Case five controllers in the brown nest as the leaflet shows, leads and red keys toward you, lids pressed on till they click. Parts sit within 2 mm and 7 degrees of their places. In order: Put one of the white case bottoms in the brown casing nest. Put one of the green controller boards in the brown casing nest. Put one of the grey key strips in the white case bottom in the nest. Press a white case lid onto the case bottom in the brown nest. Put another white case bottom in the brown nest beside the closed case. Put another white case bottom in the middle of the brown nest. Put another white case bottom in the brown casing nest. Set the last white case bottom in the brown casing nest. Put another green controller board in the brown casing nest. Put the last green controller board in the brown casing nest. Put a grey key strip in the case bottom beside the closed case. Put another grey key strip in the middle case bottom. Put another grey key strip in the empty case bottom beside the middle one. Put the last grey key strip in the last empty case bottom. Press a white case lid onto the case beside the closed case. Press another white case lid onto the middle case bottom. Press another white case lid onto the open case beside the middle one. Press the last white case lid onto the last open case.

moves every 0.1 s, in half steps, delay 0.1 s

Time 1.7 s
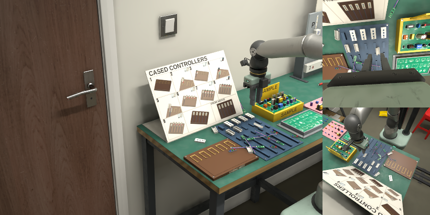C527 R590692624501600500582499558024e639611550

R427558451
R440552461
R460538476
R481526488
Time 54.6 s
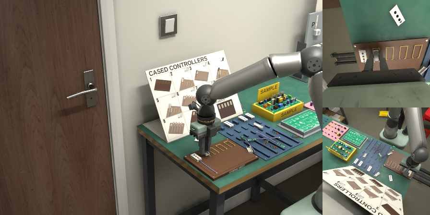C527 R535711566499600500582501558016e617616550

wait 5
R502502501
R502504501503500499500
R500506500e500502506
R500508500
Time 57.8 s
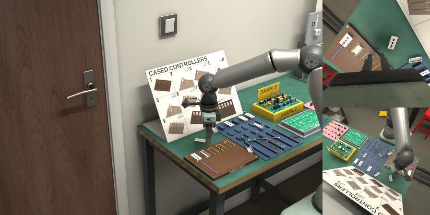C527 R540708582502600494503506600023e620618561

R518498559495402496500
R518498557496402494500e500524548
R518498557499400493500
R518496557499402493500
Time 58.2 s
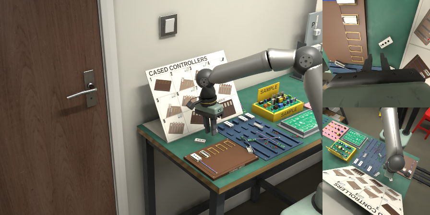C527 R545708597512599495428512568023e620623571

R516498558501402492500
R516500556501406492500
R515500545502422494500
R510504534501442496500
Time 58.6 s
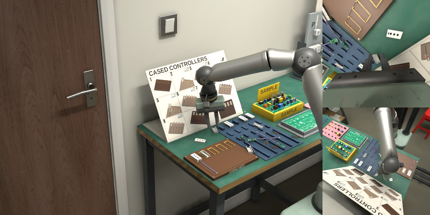C527 R548707609517598507402517503023e621627577

R507508520503464499500
R504512510502484501500
R504510501
R500508500
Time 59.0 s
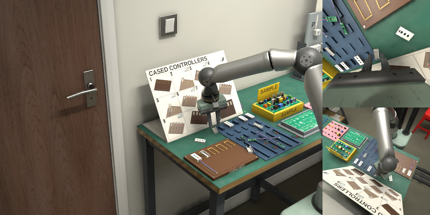C527 R550709613516598511404518481023e623627579

hold
hold
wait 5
R502504501
R502506501
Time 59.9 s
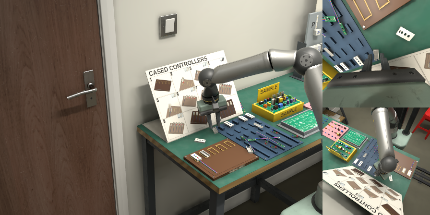C527 R550710613516598512403518481023e623627579

R502512501498500499500
R503516499
R504518500
R504518500
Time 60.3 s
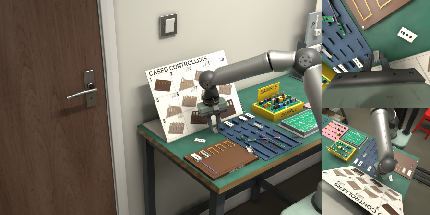C527 R550713613516598511404518481023e623628580

R502514501
R502508501
hold
hold
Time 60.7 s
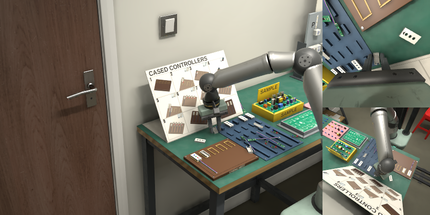C527 R551715613516598511404518481023e623628581

R500500500500500500493
hold
hold
hold
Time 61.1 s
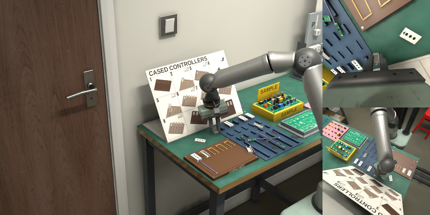C527 R551715613516598511404518481017e623628581

R500500500500500500496
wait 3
R500494500
R500486500
R498480499500502500500
R500478496500508500500
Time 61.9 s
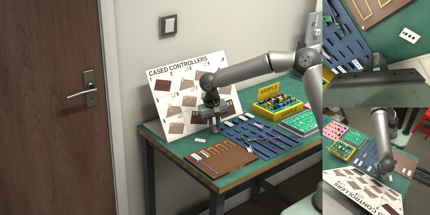C527 R551714613516598511404518481016e623628580

R497486486499528502500
R494494476499550504500
R493496465499570504500
R492496456498588506500
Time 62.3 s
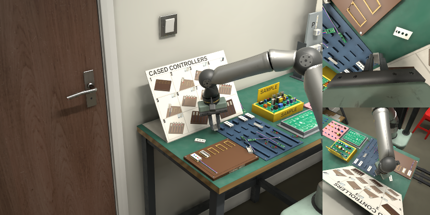C527 R550711610516598507401516502016e622626578

R489496452500596506500e499488480
R489496452500596506500
R490496451501598507500
R491496453504598506500
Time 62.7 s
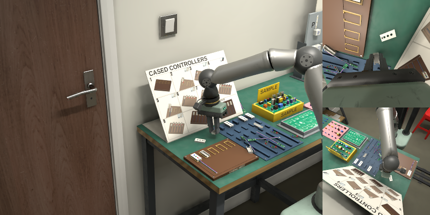C527 R548710600513599496425512565016e622624573

R491496451504598506500
R490496451505598504500
R489496452506598502500
R489496452506598502500
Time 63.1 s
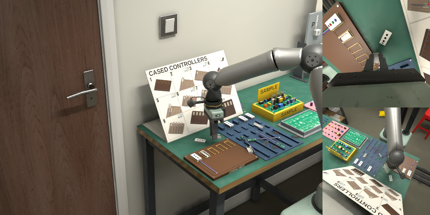C527 R546709589504600493491507599016e623618563

R491496453506596500500
R491496453507594499500
R491500462505578498500
R494502472504560500500
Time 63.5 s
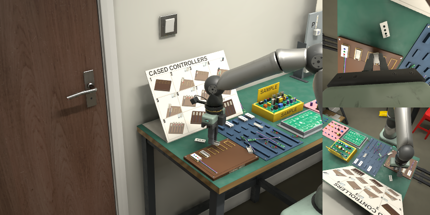C527 R544708580500600497553503585016e623615553

R498508484502536501500
R499512491500516500500
R499512497
R500508500
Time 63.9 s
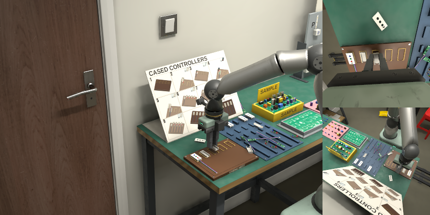C527 R543709575499600500581501558016e622615550

hold
hold
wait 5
R498502499
R498504499500502500500
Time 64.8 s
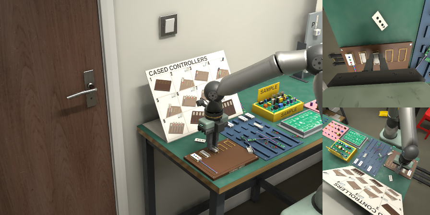C527 R543711574500600499582501558016e622615551

R500506500
R500508500
R500510500
R500508500
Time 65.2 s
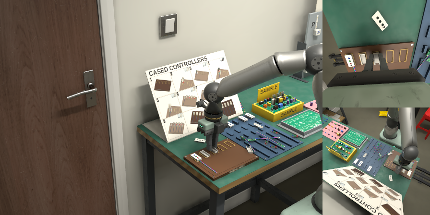C527 R543712574500600499582501557016e621615551

hold
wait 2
R500500500500500500510
hold
hold
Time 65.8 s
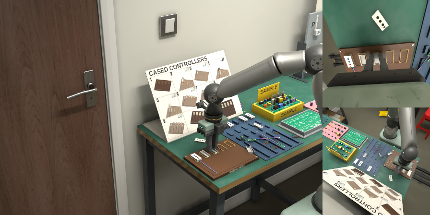C527 R543713574500600499582501557016e621615551

hold
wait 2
R500494500
R500488500
R503482503499502497500
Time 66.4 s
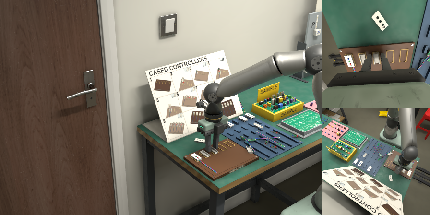C527 R543712574500600499582501557026e621615551

R510480508497508497500
R527486524493522497500
R548492541487538495519
R570496562481556493500
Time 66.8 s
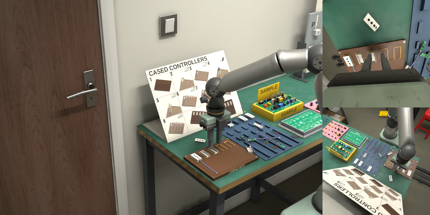C527 R547709578502600495589501546027e623614551

R585496573477568493500
R591494579474572496500
R591494579473574498500
R591494579473574502500
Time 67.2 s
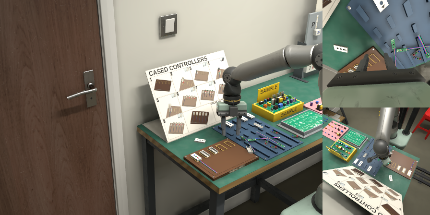C527 R566708595498597477600501496045e629614554

R592494578475574507500
R592494578477574510500
R588496576478570513500
R575498565482558512500
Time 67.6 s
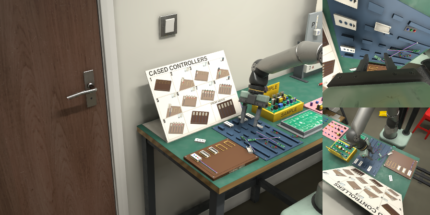C527 R586706612475590465582501442045e637614559

R559500552489546511500
R533508530495528507500
R515512512497512503500
R503512503
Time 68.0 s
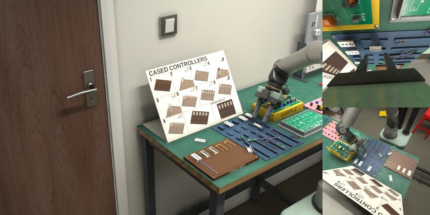C527 R597707621459585469561500421045e641615562

R502510501
hold
hold
hold
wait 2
